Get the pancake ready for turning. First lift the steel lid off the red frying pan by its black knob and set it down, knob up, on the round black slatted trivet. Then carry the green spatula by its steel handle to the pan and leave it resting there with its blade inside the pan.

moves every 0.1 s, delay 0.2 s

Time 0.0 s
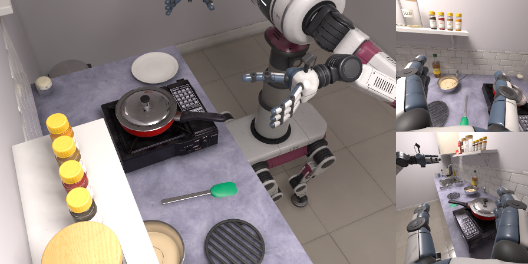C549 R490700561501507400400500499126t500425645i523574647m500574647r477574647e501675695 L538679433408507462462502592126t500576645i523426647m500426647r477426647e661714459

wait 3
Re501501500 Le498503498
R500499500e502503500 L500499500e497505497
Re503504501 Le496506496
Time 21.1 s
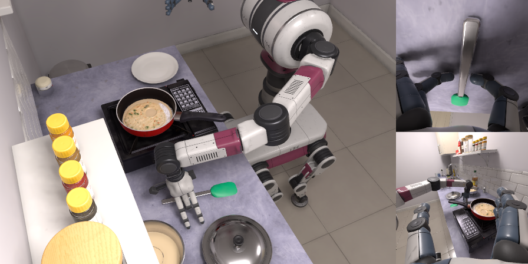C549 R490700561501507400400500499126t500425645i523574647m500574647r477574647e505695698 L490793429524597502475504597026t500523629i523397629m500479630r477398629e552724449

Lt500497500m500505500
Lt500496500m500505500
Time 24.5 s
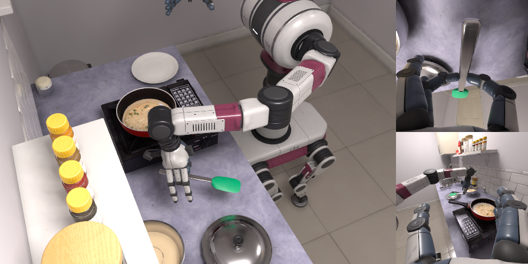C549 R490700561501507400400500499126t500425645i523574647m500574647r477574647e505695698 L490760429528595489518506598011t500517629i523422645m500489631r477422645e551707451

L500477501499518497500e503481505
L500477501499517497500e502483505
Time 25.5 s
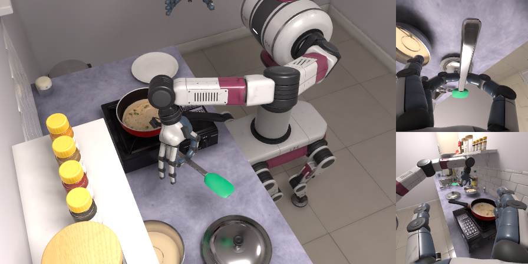C549 R490700561501507400400500499126t500425645i523574647m500574647r477574647e505695698 L490740428525593473567503574011t500517629i523422645m500489631r477422645e554692455

hold
hold
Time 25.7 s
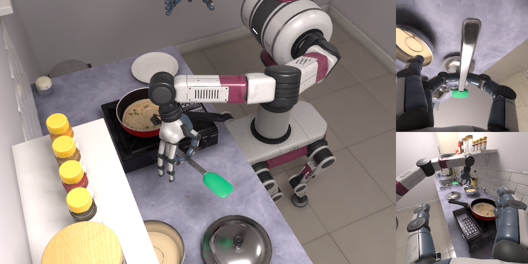C549 R490700561501507400400500499126t500425645i523574647m500574647r477574647e505695698 L490738428524593472570504571011t500517629i523422645m500489631r477422645e554691455

L497500510501504500500e500496502
L495499521502509500500e501490504
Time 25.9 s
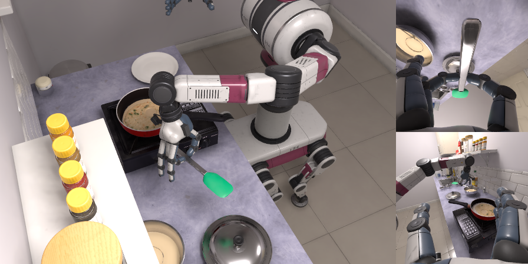C549 R490700561501507400400500499126t500425645i523574647m500574647r477574647e505695698 L490739428524593472570504571011t500517629i523422645m500489631r477422645e554691455

L493498531502514500500e503487505
L491498537503516500500e502491504
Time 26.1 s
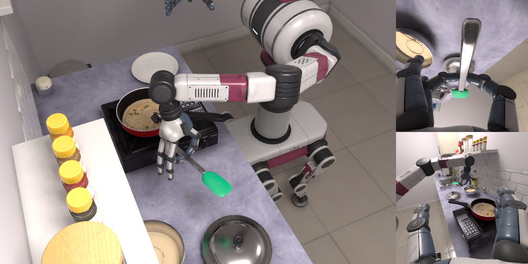C549 R490700561501507400400500499126t500425645i523574647m500574647r477574647e505695698 L489739431523593472573503569011t500517629i523422645m500489631r477422645e554690455

L490500541503518501500
L490500541503518501500
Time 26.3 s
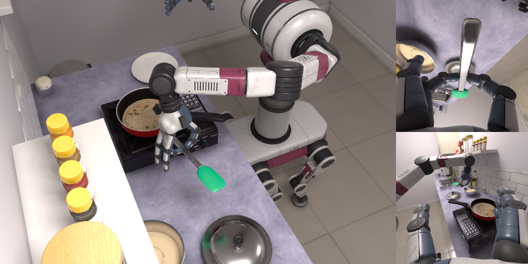C549 R490700561501507400400500499126t500425645i523574647m500574647r477574647e505694698 L487738438520593470580502560011t500517629i523422645m500489631r477422645e555687456

L490500541503518500500
L490499541504518500500
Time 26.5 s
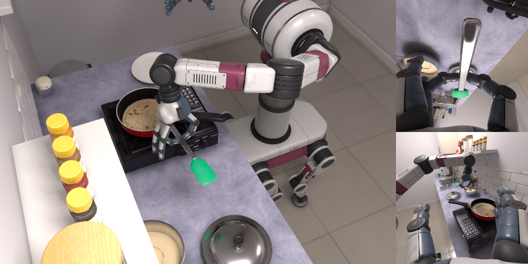C549 R490700561501507400400500499126t500425645i523574647m500574647r477574647e505694698 L485738446515594470587502549011t500517629i523422645m500489631r477422645e555686456

L490499541504518501500
L490499541504518501500
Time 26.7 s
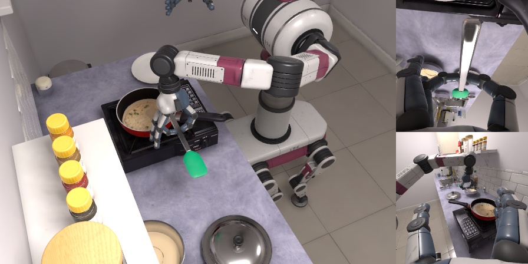C549 R490700561501507400400500499126t500425645i523574647m500574647r477574647e505695698 L483738455511595470593501537011t500517629i523422645m500489631r477422645e554685458

L490499541503518500500
L490499541503518500500
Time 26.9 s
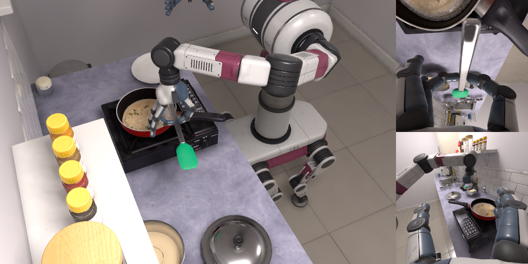C549 R490700561501507400400500499126t500425645i523574647m500574647r477574647e505694698 L480738464507596471597501525011t500517629i523422645m500489631r477422645e553684459

L490499541504518501500
L490499540504518501500
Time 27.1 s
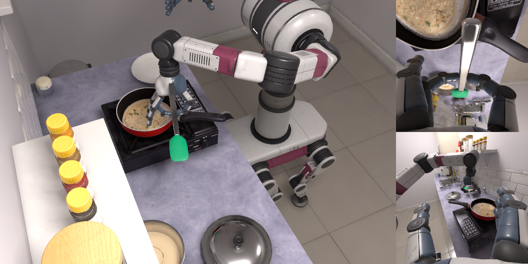C549 R490700561501507400400500499126t500425645i523574647m500574647r477574647e505694698 L478738472503596473599500512011t500517629i523422645m500489631r477422645e552684461

L490499540503518501500
L489500541503518501500
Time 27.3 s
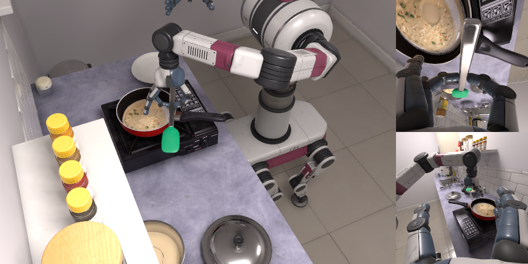C549 R490700561501507400400500499126t500425645i523574647m500574647r477574647e505694698 L476738481499597475600501498011t500517629i523422645m500489631r477422645e550683463

L489500541503518500500
L490499540504518500500e485507511
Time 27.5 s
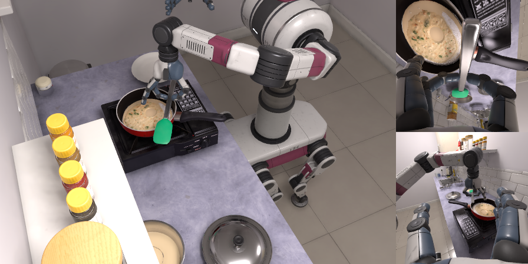C549 R490700561501507400400500499126t500425645i523574647m500574647r477574647e505694698 L473738490495597477599502485011t500517629i523422645m500489631r477422645e547683465

L491500534504518501500
L493503528504517501500
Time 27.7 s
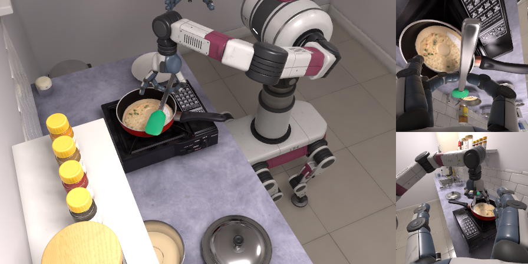C549 R490700561501507400400500499126t500425645i523574647m500574647r477574647e505694698 L471737498492598480596502472011t500517629i523422645m500489631r477422645e544683468

L493507525504514500500
L493513524504510499500
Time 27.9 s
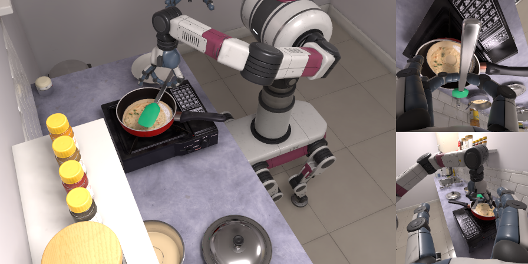C549 R490700561501507400400500499126t500425645i523574647m500574647r477574647e505695698 L469738505489598484591504460011t500517629i523422645m500489631r477422645e541685470

L493521517505505498500
L495527509506502497500
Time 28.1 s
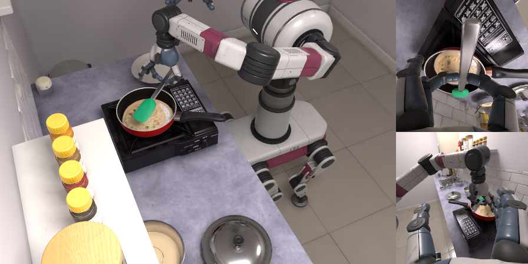C549 R490700561501507400400500499126t500425645i523574647m500574647r477574647e505694698 L467740511488599488587504451011t500517629i523422645m500489631r477422645e540686471

L498525502505500497500
L499519499504500498500
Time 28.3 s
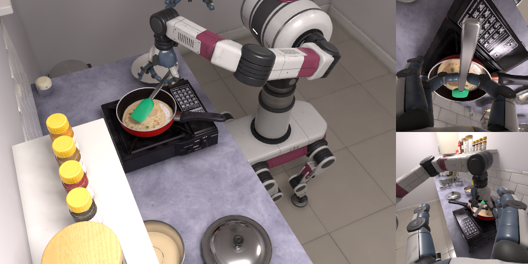C549 R490700562501507400400500499126t500425645i523574647m500574647r477574647e505695698 L466745514490599492586505449011t500517629i523422645m500489631r477422645e537688472

L499510499
hold
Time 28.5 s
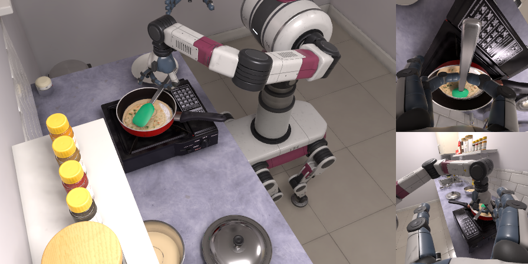C549 R490700561501507400400500499126t500425645i523574647m500574647r477574647e505695698 L466750514492600495586504449011t500517629i523422645m500489631r477422645e536692472

hold
hold
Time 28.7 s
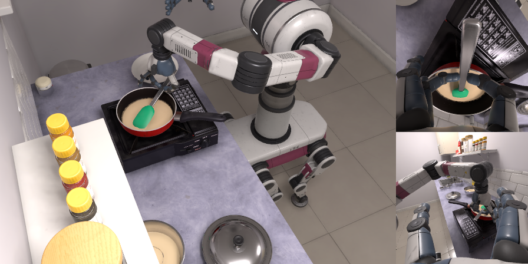C549 R490700561501507400400500499126t500425645i523574647m500574647r477574647e505695698 L465751514492600497586505449011t500517629i523422645m500489631r477422645e535694471

hold
hold
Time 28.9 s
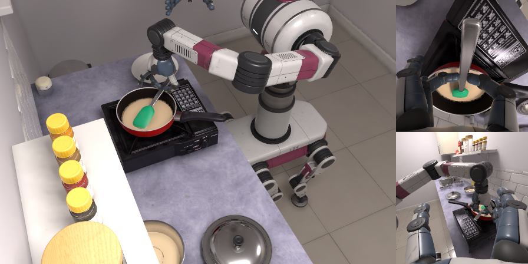C549 R490700561501507400400500499126t500425645i523574647m500574647r477574647e505695698 L465751514492600497586505449011t500517629i523422645m500489631r477422645e536694471

L501502500
L501504500
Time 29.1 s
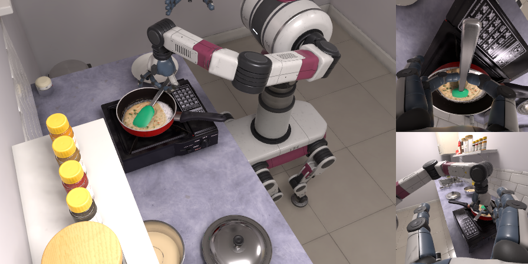C549 R490700561501507400400500499126t500425645i523574647m500574647r477574647e505695698 L465751514492600497586505449011t500517629i523422645m500489631r477422645e536694471

L500505501
L500505501499499500500
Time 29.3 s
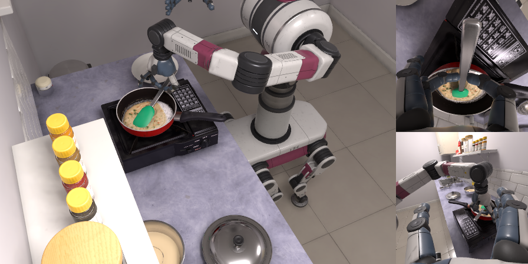C549 R490700561501507400400500499126t500425645i523574647m500574647r477574647e505695698 L466752514492600497586505449011t500517629i523422645m500489631r477422645e536694471

L500505501
L500504501
